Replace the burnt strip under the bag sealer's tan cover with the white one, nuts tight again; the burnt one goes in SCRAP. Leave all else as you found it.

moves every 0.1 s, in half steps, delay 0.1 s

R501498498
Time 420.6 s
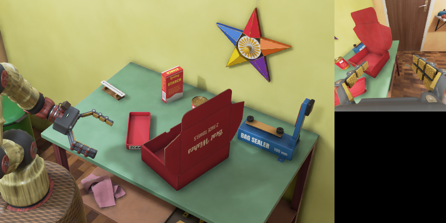C540 R439801573589539475468514406132e375697520

R501494498
R501486498e500488500
R501474498e500476500
R501464498e500464500
R501454498e499460497
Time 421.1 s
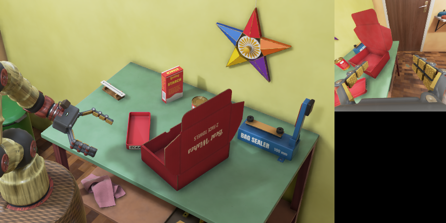C540 R440799573589539475468514406132e375695520

R501444498e499454493
R499444497e500452496
R500448496e501452498
R502454497e499452502
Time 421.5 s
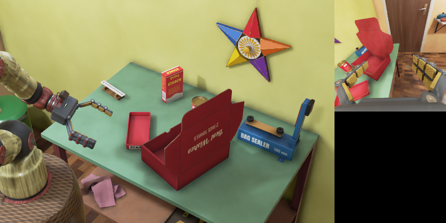C540 R439788573589539475468514406132e375686519

R501454498e499454502
R501452498e500454500
R501450498e500454500
R501450498e500454500
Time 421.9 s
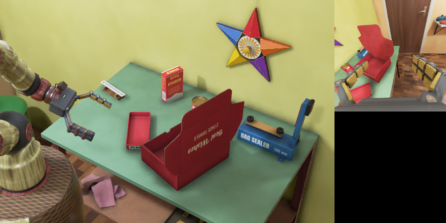C540 R439779573589539475468514406132e375677519

R501456498e501456503
R501456498e500458500
R501458498e500458500
R501458498e499460502
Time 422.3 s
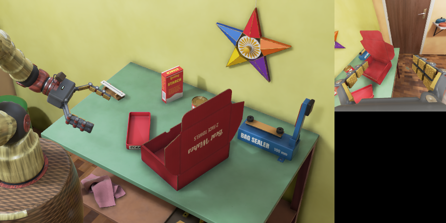C540 R440770573589539475468514406132e375668519

R501460498e499460502
R501458498e500460500
R501458498e500460500
R500460496e500462500
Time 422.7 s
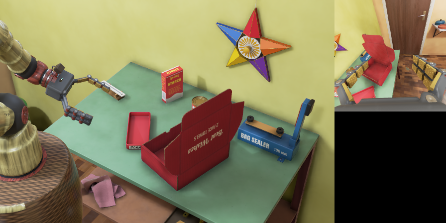C540 R439762573589539475468514406132e375660519

R500462496e500462500
R501462498e500462500
R501464498e501464503
R501470498e501466507
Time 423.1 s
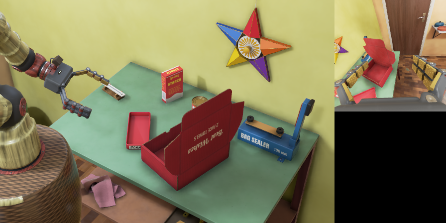C540 R439755573589539475468514406132e375652519

R501482498e501476510
R501492498
hold
hold
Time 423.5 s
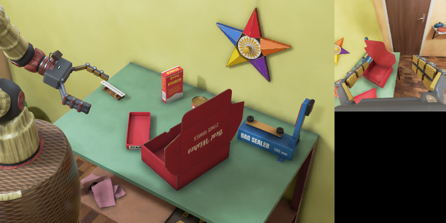C540 R439751573589539475468514406132e375647521

hold
hold
hold
B499496500
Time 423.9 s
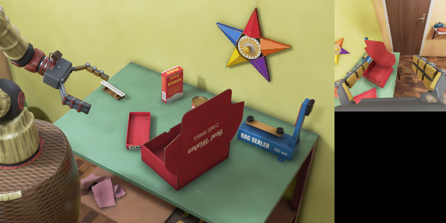C540 R439751573589539475468514406132e375647520

B498488500
B496479500
B494471500
B492463499
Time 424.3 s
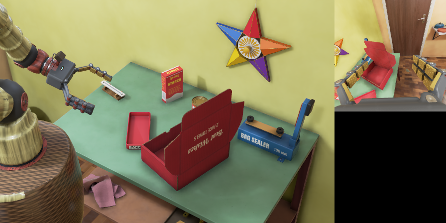C540 R444751571589539475468514406132e378647519

B491456499
B491451499
B490447500
B489444500
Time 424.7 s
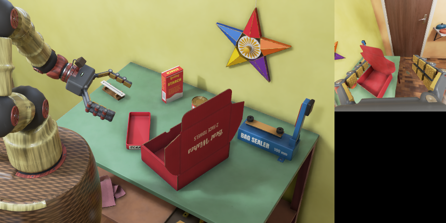C540 R464751562589539475467514407132e399647509

B489443500
B489444499
B490447499
B490450499
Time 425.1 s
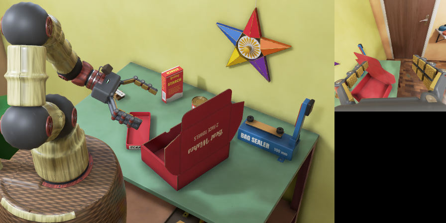C540 R483751553589539475467514407132e415647502

B491455500
B492461500
B494468500
B495476499
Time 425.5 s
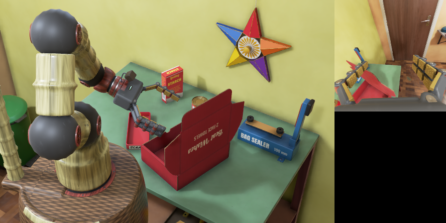C540 R499751545589539475467514407132e432647494

B497485499
hold
hold
hold
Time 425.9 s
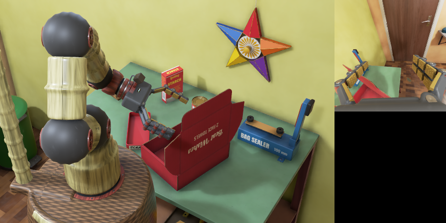C540 R504751543589539475467514407132e439647491

hold
hold
hold
R523494508507504504460
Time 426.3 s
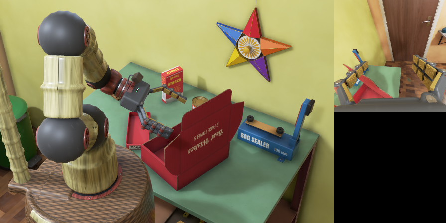C540 R503751544589539475467514407132e438647491

R544490523514510508460
R569486540522518510460
R587488550526522510500
R598492554528524511500
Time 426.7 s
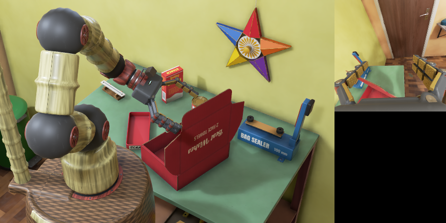C540 R513749549584546471458522412132e437647494

R602496556531524511500
R602502556532526509500
R600506555530526508500
R597510553530526508460
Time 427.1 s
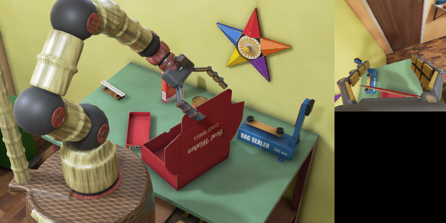C540 R533750560574559466440534428122e441646508

R593512555531526506460
R590516556530526503460
R587518557530528503460
R584522559532526504460
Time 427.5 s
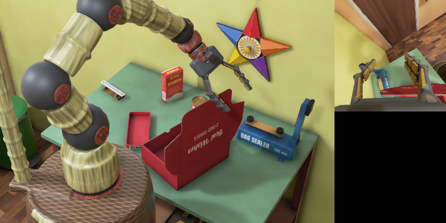C540 R552753572564569465426543448087e453649524

R577524558531526506467
R572526555530526508500
R566528554531526511500
R562530554530526512500
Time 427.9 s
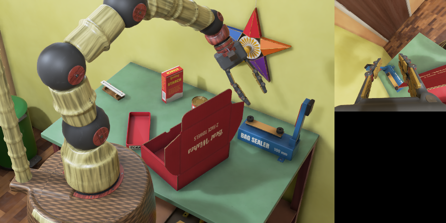C540 R568758584553579469416546473050e467653536

R559530554529526514500
R555532552526526515500
R551536552525528517500
R549540551525528517500
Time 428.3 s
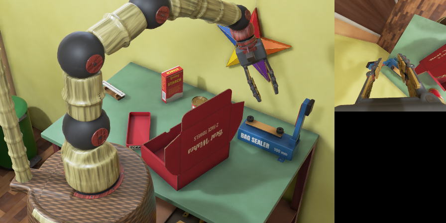C540 R580765594539589475408540498049e482660545

R547542550525528517500
R545544551524530518500
R541548549522530517500
R538554550521532516500
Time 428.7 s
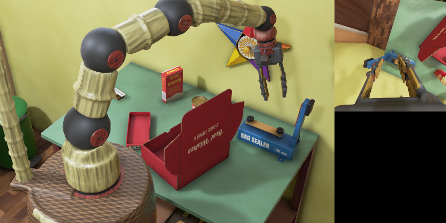C540 R591774605522596483406526523049e497670552

R535562548518532517500
R533568547516534516500
R529576542515534513500
R524584534515536511500
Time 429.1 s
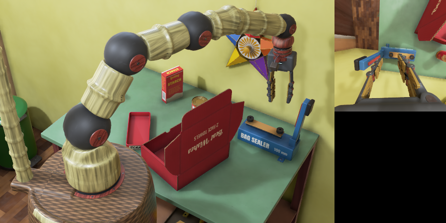C540 R599787615507599490412511546049e511686559

R516588528513538510500
R508582518512534507500
R501572510510528503500
R498548503507520499500
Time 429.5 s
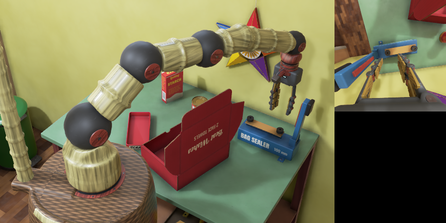C540 R603805620499600497425501567049e520703562

R496526500
R496506500
hold
R497498498
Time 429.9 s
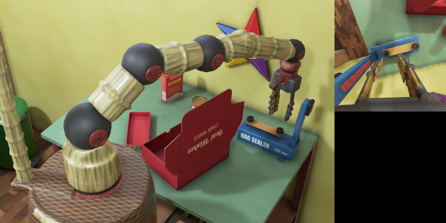C540 R603811620499600500430500571049e521707562

hold
hold
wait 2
R493492496
R493490496
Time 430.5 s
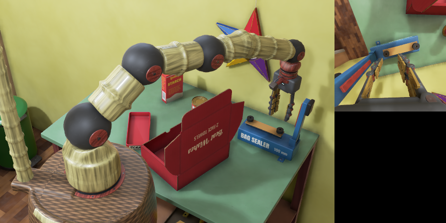C540 R603811620499600500430500571049e522707562

hold
Re499530502
hold
Re502528501
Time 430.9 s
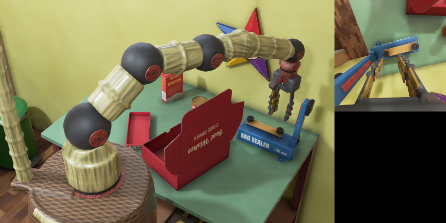C540 R602810620500600500430500571049e521706562

hold
hold
hold
hold
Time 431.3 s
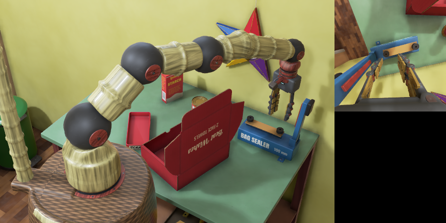C540 R602810620500600500430500571049e521707562

hold
R499504490500508500486
R502514485500514500500
R505532480500524500500
R505540480500528500500
R503544483500528500500
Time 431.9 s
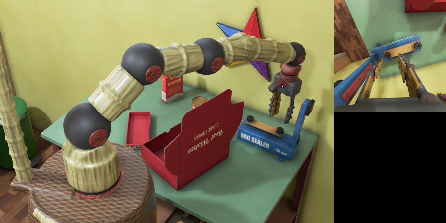C540 R603814618499600500437500577049e522709561

R500538491501524498500
R498532496501516498500
R495526497
R495518497
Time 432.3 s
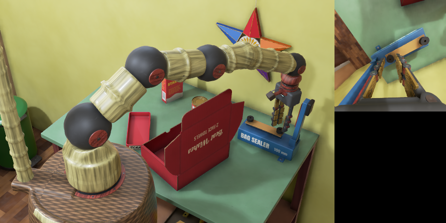C540 R604823616499600500451500587035e523714561

R498512496500500500483
R498504496
hold
hold
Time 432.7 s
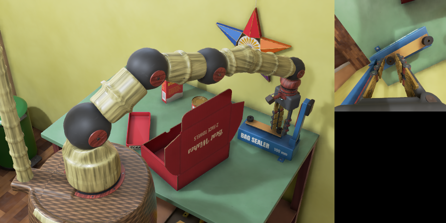C540 R604826616499600500451500587035e524717561

hold
hold
hold
hold
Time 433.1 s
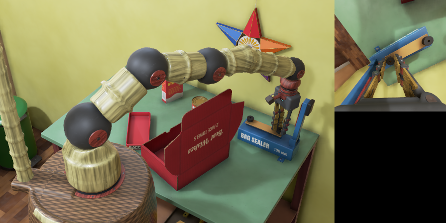C540 R604826616499600500451499587026e524717561

hold
R497494498500500500490
R497494498500496500500
R497494498501474498500
R497494498501446498500
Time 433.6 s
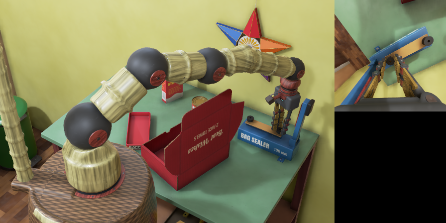C540 R604826616499600500450500587026e524717561

R497494498503416499500
R496494500502394501500
R496494500503382499500
R496494500504384500500
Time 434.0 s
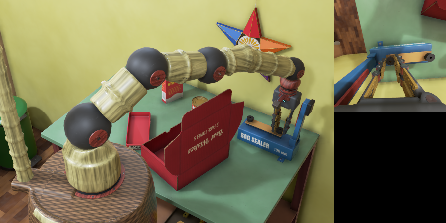C540 R604826616500600500413500550026e524716561

R496494500503400502500
R496494500502424501500
R494494499502456501500
Re501538503
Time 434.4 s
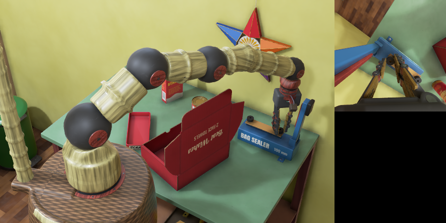C540 R605826616500600500402500479026e524715561

Re501538503
Re502536504
Re504532505
Re504532505
hold
R495496497500500500500
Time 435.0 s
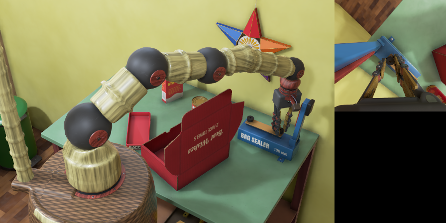C540 R605826616500600500403500475026e523716561

hold
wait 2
R497496498500500500500
hold
hold
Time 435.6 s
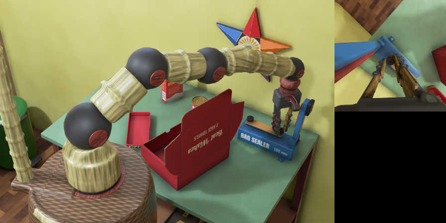C540 R605826616500600500403500474026e523716561

hold
R495496497500500500510
R494496499502502501509
R494498499502504501500
R494498499500512500500
R494498499499548502500
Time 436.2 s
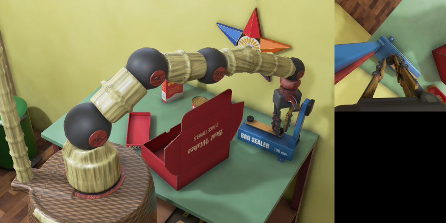C540 R604826616500600501403500476028e523716561

R497496498499586502500
R499494497500610500500
R498496496498618499500
R497494498497620501500
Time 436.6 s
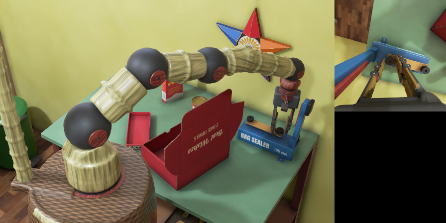C540 R604827616500600501406499535035e524716561

R495494497497620501500
R497496498497620501500
R497496498498620499500
R497496498498620499500
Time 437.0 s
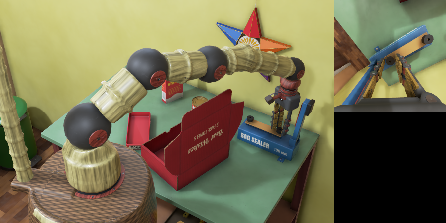C540 R604827616499600500463500593035e524716561

R497494498498620499500
R495494497500620500500
R495496497500620500500
R498494496498620499500
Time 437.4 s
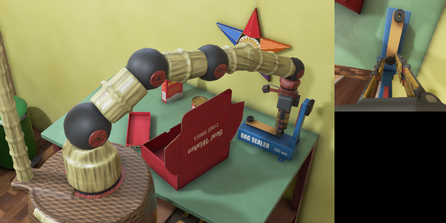C540 R604827616499600500544500590035e524714562

R498494499497620501500
R497496498497620501500
R495498497500620500500
R497496498498620499500
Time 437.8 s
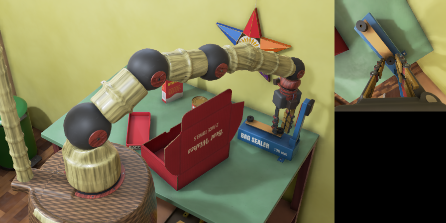C540 R604827616499600500596501527035e525714562

R497492498498620499500
R497494498497618501500
R497496498498608499484
R497496498500568500500
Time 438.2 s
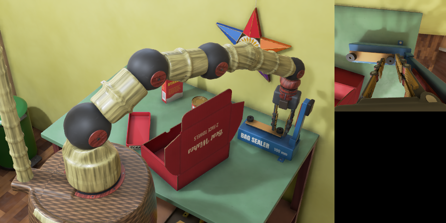C540 R604826616499600500585501447035e525713562

hold
hold
R496496495500490500500
R497496498500454500500
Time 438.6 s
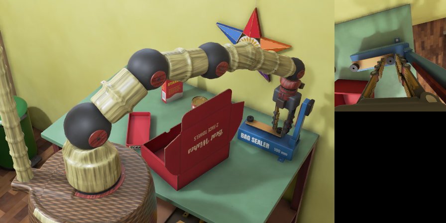C540 R604827616499600501573501432031e525713562

R497496498501414498500
R497496498501390498500
R497496498503382499500
R497496498503380499491
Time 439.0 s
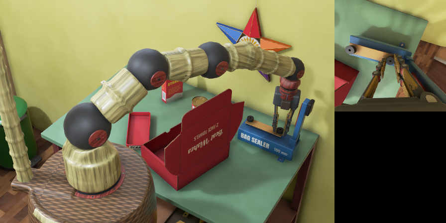C540 R604827616499600500599501484026e525712562

R497496498503380499500
R496496500503380499500
R496496500503380499500
R494496499503380499500
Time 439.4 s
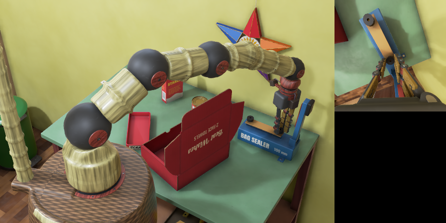C540 R605827616500600500578501563026e525712562

R494496499504380500500
R494496499503380502500
R494496499503380502500
R494496499504380500500
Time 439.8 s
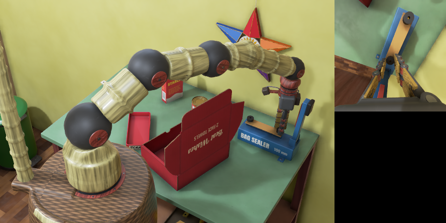C540 R605827616500600499495501600026e526711563

R493496496504380500500
R493496496503380502500
R493496496503380502500
R493496496502380504500
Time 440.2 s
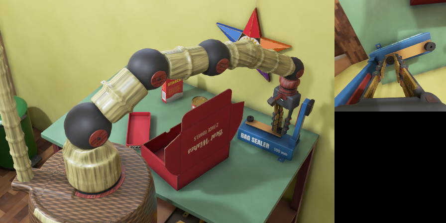C540 R605827616501600500429501571026e525711563

R493496496502380504500
R493496496501382503500
R494496494501392503500
R494496494501432503500
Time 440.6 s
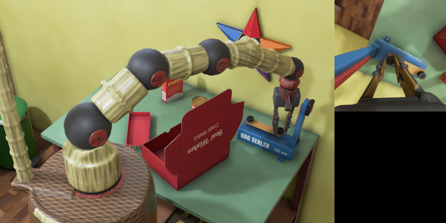C540 R604826617501600500400501496026e526710563

R494496494501472503500
hold
hold
R496496495499500502510
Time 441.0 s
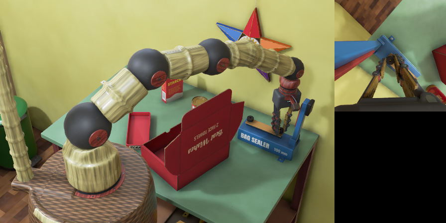C540 R604826617500600500403500475026e526710563

R496498495499500502509
R496498495499504502500
R496498495499514502500
R496498495499548502500
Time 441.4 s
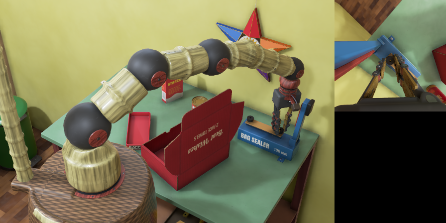C540 R604826617500600500403500476026e526710563

R496498495499586502500
R497494498500612500500
R497494498497618501500
R497494498497620501500
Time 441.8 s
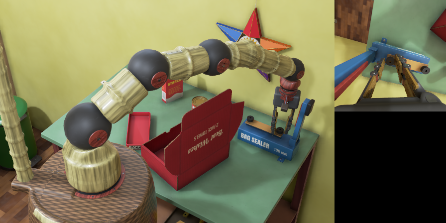C540 R604827616500600501406499535035e526710563

R497496498497620501500
R497498498498620499500
R497496498498620499500
R497494498498620499500
